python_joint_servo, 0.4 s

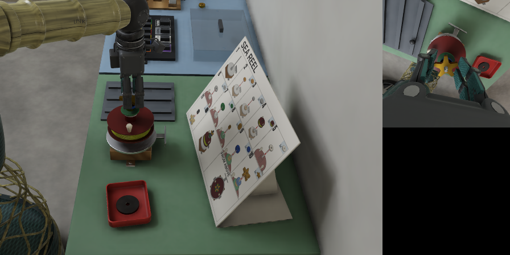R joints 142 16 61 104 -42 -74 41, 598 84 181, -1 0 -100, 43 -90 0, 49. Torso joints 416. Camera 926 -758 881, -15 73 -67, 97 25 6
arm.servo_j([2.486, 0.288, 1.073, 1.810, -0.725, -1.298, 0.724])
arm.gripper.move(0.049)
torso.move(0.416)

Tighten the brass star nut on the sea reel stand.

arm.servo_j([2.641, 0.190, 0.874, 1.812, -0.534, -1.185, 1.454])
arm.gripper.move(0.040)
